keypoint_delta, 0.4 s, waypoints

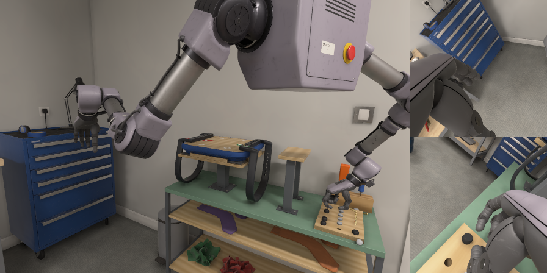R 572 466 901, -5 99 -9, -94 -2 35, 11, tips 15 28 109, 23 65 110, 5 43 74, -11 40 66, -27 37 59. L -437 197 858, 0 100 0, 55 0 -84, 96, tips 15 12 123, 26 -105 124, 5 -106 125, -16 -106 122, -40 -102 103. Base. Camera 1263, 0 17 99, 100 -2 0

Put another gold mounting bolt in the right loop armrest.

R613545502513501514510502527t500500500i500500500m500500500r500500500l500500500 L500500500 B500500500
